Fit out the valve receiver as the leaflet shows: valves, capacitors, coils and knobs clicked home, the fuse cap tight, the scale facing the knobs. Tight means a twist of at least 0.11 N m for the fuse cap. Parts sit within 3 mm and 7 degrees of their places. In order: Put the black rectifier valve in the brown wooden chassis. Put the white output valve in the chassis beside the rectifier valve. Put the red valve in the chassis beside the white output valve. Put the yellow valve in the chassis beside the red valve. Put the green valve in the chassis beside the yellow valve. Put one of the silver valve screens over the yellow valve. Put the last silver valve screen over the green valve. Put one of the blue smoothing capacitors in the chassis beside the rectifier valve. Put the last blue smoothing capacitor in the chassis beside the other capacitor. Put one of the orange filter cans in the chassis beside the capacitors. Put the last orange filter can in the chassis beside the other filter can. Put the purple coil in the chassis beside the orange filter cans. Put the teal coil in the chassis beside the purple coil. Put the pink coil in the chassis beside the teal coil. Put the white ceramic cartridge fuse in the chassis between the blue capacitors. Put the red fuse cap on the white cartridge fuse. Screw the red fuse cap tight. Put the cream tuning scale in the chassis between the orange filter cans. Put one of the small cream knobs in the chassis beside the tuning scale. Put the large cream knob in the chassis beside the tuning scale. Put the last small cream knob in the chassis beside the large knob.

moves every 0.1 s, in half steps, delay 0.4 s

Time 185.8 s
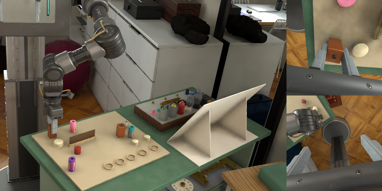C527 R404609574500600500406500465110e344540559 L432724580500600500553500415029e484624589

L500478500e502478495
L500462500e504468494
L500452500
L500450500
L498458501
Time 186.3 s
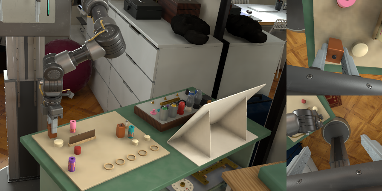C527 R404609574500600500406500465110e344540559 L432723579500600500553500415029e484622588

L498470501
L500484500
L500492500
hold
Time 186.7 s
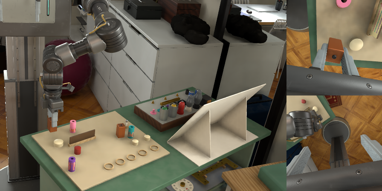C527 R404609574500600500406500465110e344540559 L432713579500600500553500415029e485615587

hold
L500500500
hold
L506492504
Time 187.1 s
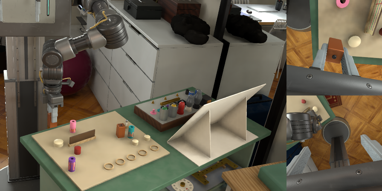C527 R404609574500600500406500465110e344540559 L432710579500600500553500415029e485613587

L517484511
L538480525
L563482539
L582484552500498500500e582478541
L594486556
L595488559500496500500
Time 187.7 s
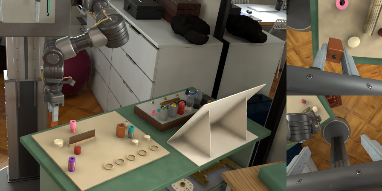C527 R404609574500600500406500465110e344540559 L434708581500600500553500415029e489611589

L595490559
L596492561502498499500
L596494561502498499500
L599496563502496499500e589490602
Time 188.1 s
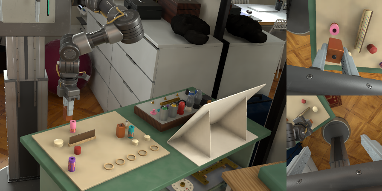C527 R404609574500600500406500465110e344540559 L451705591500600500554500416029e507608599

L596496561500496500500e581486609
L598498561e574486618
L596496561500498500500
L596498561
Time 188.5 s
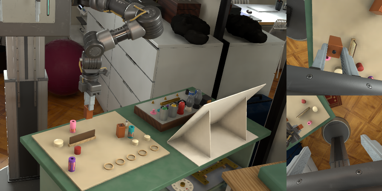C527 R404609574500600500406500465110e344540559 L471704603500600500556500417012e526606617

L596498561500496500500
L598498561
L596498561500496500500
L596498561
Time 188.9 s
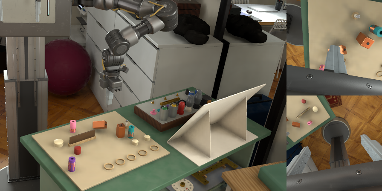C527 R404609574500600500406500465110e344540559 L491703615500600500557500418000e540604643

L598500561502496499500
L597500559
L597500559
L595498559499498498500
